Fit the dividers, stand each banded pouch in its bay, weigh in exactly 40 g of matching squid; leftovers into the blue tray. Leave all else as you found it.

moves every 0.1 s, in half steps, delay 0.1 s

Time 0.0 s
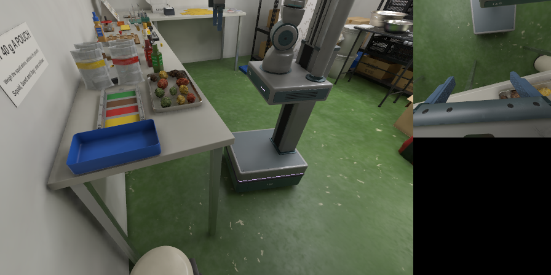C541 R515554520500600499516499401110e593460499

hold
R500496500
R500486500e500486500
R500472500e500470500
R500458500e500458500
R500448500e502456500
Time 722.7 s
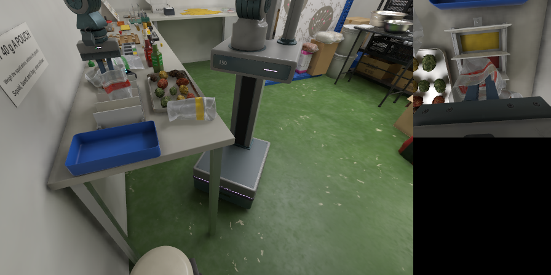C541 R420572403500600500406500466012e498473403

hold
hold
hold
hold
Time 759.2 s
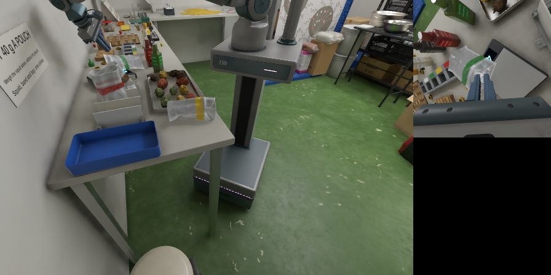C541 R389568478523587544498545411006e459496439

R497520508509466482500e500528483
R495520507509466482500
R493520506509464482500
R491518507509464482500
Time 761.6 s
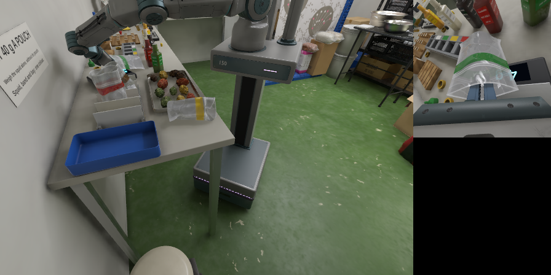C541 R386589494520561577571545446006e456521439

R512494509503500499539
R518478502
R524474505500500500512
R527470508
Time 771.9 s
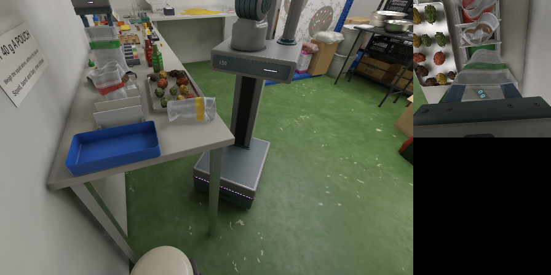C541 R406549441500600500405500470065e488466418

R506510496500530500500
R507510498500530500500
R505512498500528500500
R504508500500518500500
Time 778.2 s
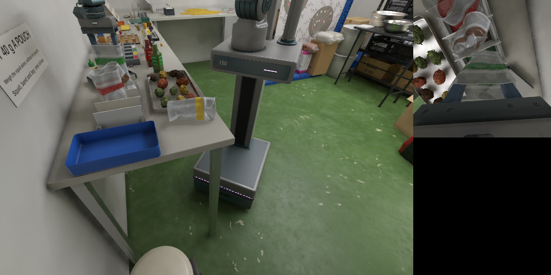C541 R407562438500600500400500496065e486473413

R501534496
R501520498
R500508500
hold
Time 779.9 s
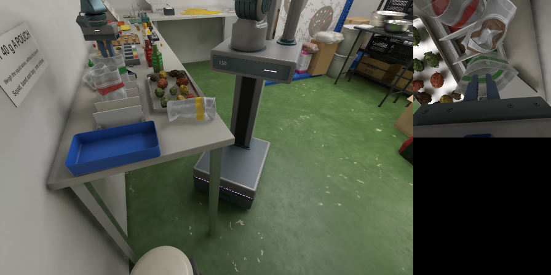C541 R408566437500600500400500496015e485475413

R504410500
R516422497502492501500
R530438494502480501500
R547460488500470500500
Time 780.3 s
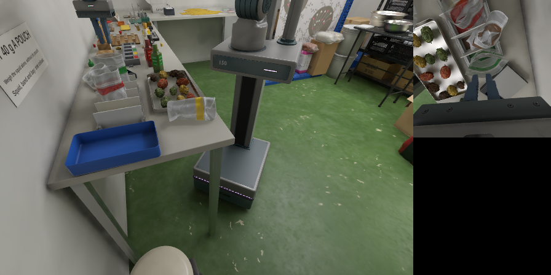C541 R410549437500600500400500492015e490467414

R555476488500464500500
R562486489501460498500
R562488487501458498500
R562488487500458500500
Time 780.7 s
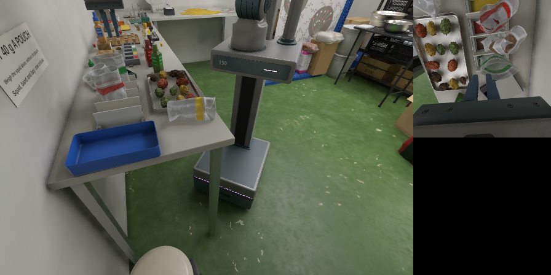C541 R420544435500600500404500470015e501458414

R562488489500460500500e556460510
R562488487500460500500e555462512
R563492485501460498500
R561494484501460498500
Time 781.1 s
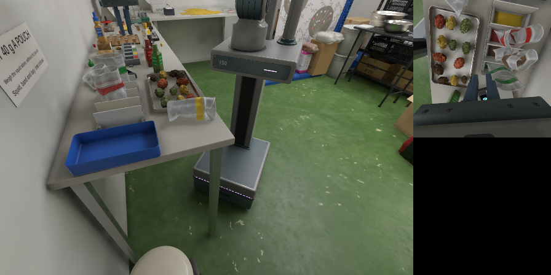C541 R434542432499600500419499441015e512449417

R562496482500460500500
R564500477500460500500
R570504472500460500500
R572510467501458498500
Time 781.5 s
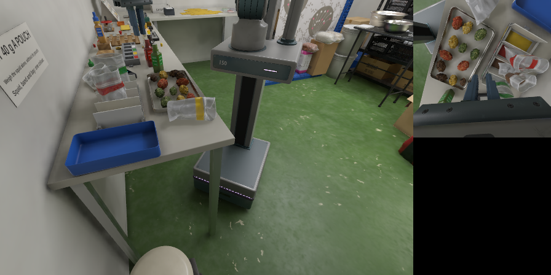C541 R447541428499600500439500421015e523441422

R573516463501458498530
R572518461500460500500e544482520
R573520459500460500500
R573520459500460500500
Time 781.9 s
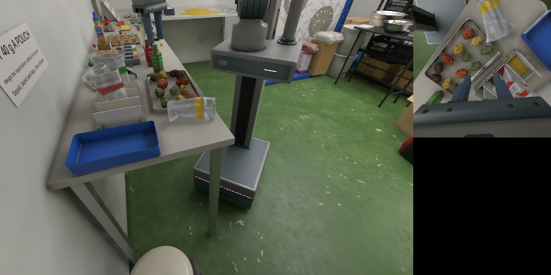C541 R462545420499600500465500406045e533436428

R571520458500460500500
R570520460500460500500
R573520459501460498500
R573520459501460498500
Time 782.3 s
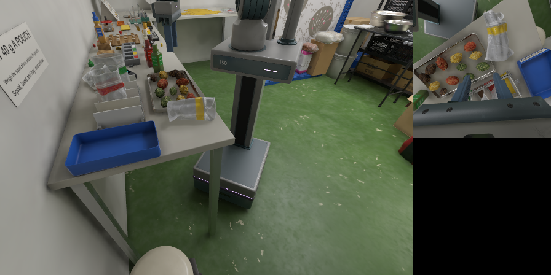C541 R477549412499600500493500400045e540433432

R570520460498460499500
R567518463498462499500
R559516468500468500500
R535510479500480500500
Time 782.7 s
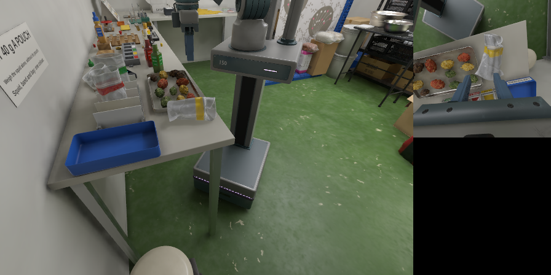C541 R491553404500600500520500402045e544432436

hold
hold
hold
hold
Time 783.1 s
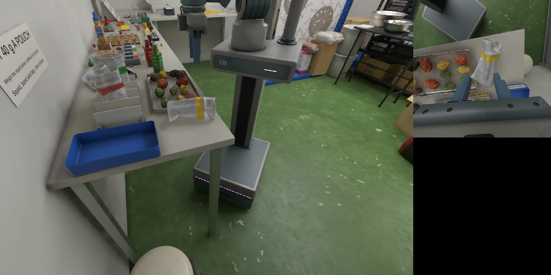C541 R494554403499600500526500403045e545431436

hold
R513510477496508511460
R526522452494516523460
R540530438491520531460e571518462
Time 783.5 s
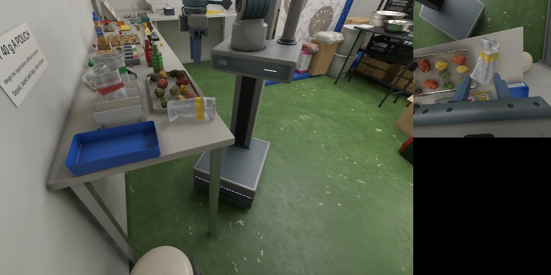C541 R495555400495600498523499403030e546431436

R539530435490522533486
R538528437489522534500
R538528437489522534500
R539532446488520534500
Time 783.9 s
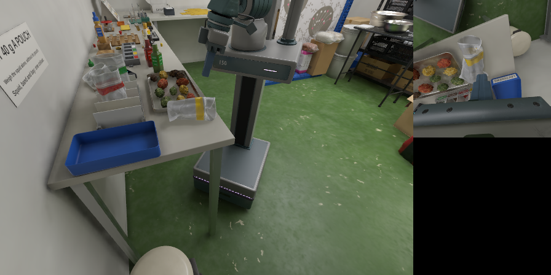C541 R502561387471596495508497400000e563437426

R538538461488520532500
R534540478488522532500
R531542492488520534500
R530544505488520534500
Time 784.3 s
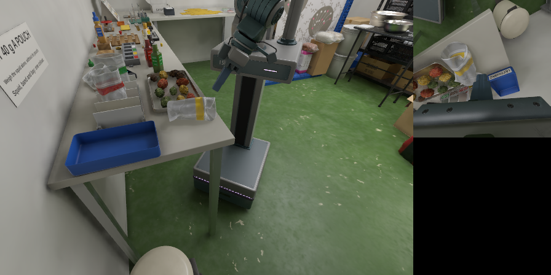C541 R509568380449586494494489401000e589453417

R529544513488520534500
R529544519489520534500
R529542526489518536500
R530540541487516536500
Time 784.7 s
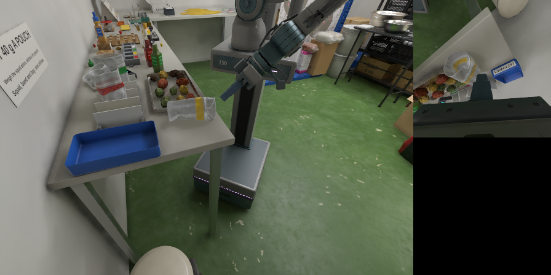C541 R515577383429570496485478404000e618482419

R527538555487514536500
R522532561488514534500
R520526556489512530500
R511514534493508519500
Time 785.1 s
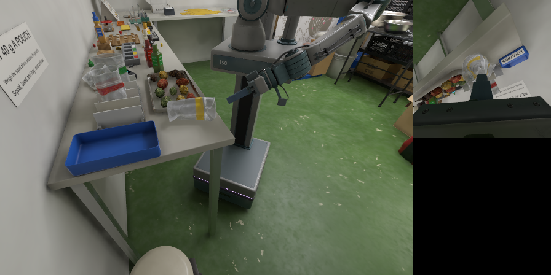C541 R521583393413550498482465408000e637518439

R503506514
hold
hold
hold
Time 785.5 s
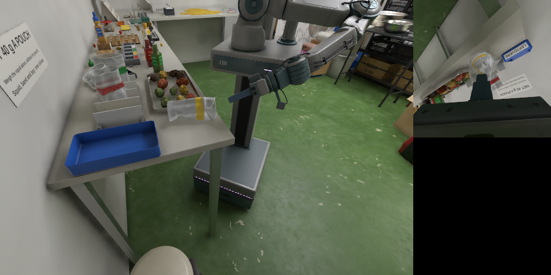C541 R522585396411545499482462409000e639530448

hold
R501500498
hold
hold
R490508505511496504500
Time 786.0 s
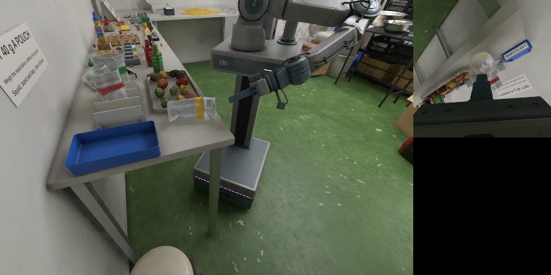C541 R522585396411545499482462409000e639529448

R480514508520490509500
R475518510526488512500
R478518509526488512500
R478518509526488512500
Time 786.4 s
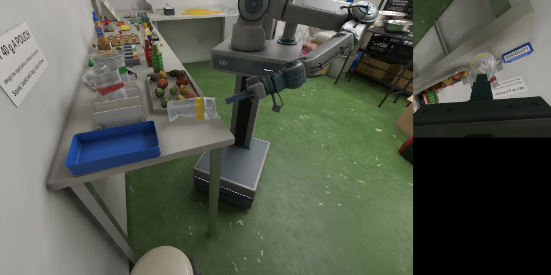C541 R519587397409541499487470406000e638534447

R478518507524488511500
R485512505514492507500
R495506502506498502500
hold
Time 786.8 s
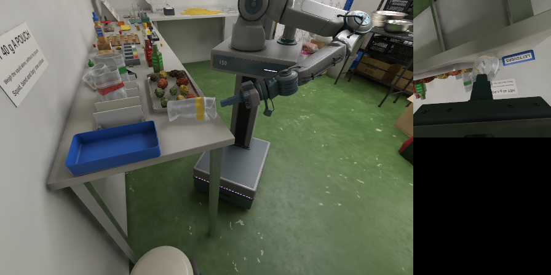C541 R515590398406534498498486401000e637540447

hold
R481504499
R466510500
R456514499
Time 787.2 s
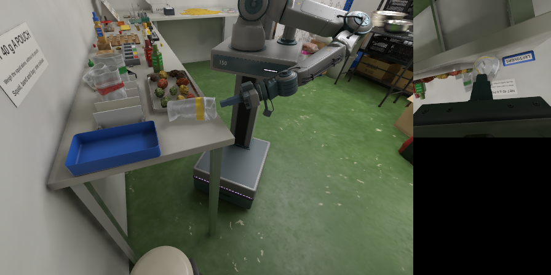C541 R514591398406534498497487401000e637540446

R456514499
R456512497
R456510497
R457508495
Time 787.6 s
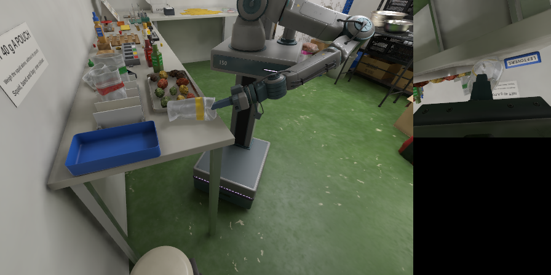C541 R505593398406534498497487401000e633542436

R461508496500500500524
R475502497
R490496498500498500539
R500490500
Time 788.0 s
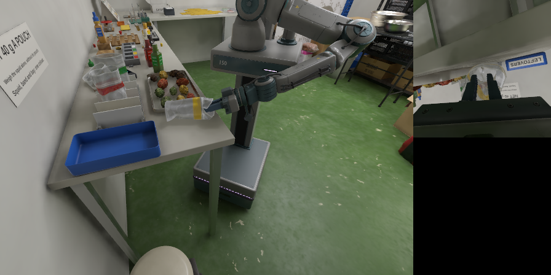C541 R497595397406534498497487401024e629543427

R500490500500500500514
R500490500
R500492500
R500494500
